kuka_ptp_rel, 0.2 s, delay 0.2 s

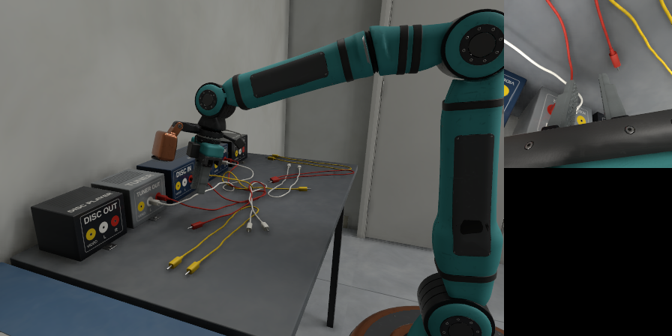R joints 3 1 106 11 62 -52, 700 2 891, 19 16 -97, -70 72 -2, 28. Camera 360 769 1198, 24 -93 -29, -97 -25 1

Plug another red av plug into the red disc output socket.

PTP_REL {A1 -0.26, A2 0.30, A3 0.84, A4 0.36, A5 -1.05, A6 -0.70}
